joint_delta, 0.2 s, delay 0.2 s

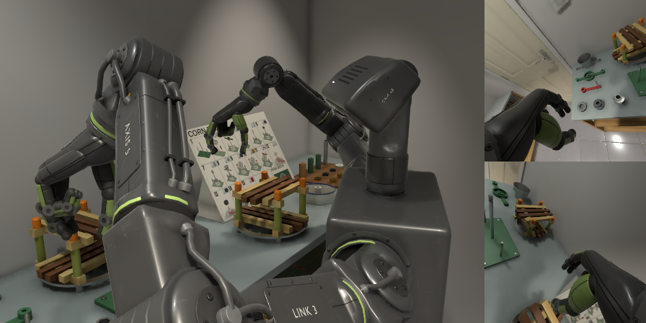R joints 117 75 -74 106 93 -95 25, 415 -363 256, 0 0 -100, 99 13 0, 60, tips 15 9 124, 24 84 125, 6 84 125, -10 40 66, -22 39 59. L joints 131 63 -78 110 95 -107 52, 383 292 308, 0 1 -100, -100 -10 0, 32, tips 15 -23 124, 24 -71 125, 7 -70 125, -10 -40 66, -21 -39 60. Torso joints 258. Base. Camera 21 773 545, 29 -92 -26, -96 -29 -2

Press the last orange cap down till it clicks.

R592388499550501379760499t500500500i500500500m500501500r500500500l500500500 L500499500499500500500500t500500500i500500500m500500500r500500499l500500499 B500500500
